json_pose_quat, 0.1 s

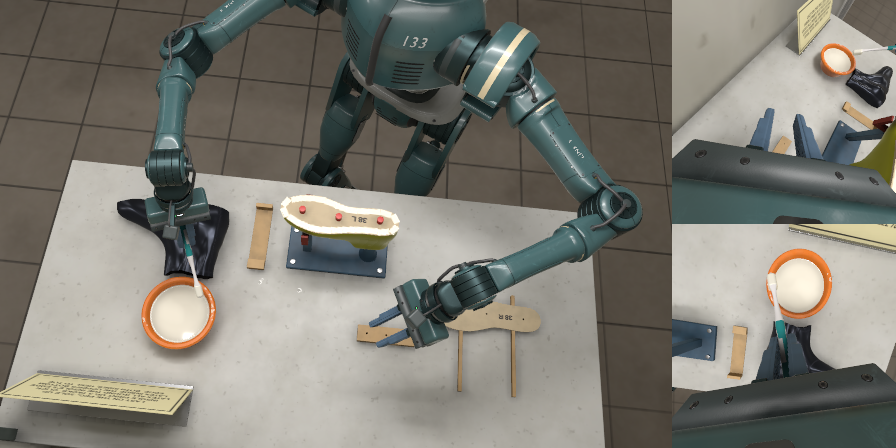R 615 -124 207, 24 16 -96, 79 -61 9, 12. L 552 302 262, 57 -41 -71, -58 -81 1, 28. Base. Camera 797 325 1346, -32 -18 -93, -58 81 4
{"right": {"position": [0.615, -0.124, 0.207], "rotation": [0.019, -0.885, -0.442, -0.146], "gripper": 0.012}, "left": {"position": [0.552, 0.302, 0.262], "rotation": [0.118, 0.882, -0.282, 0.359], "gripper": 0.028}, "base": [0.000, 0.000, 0.000]}

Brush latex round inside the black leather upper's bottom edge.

{"right": {"position": [0.640, -0.127, 0.174], "rotation": [-0.004, -0.926, -0.353, -0.131], "gripper": 0.000}}
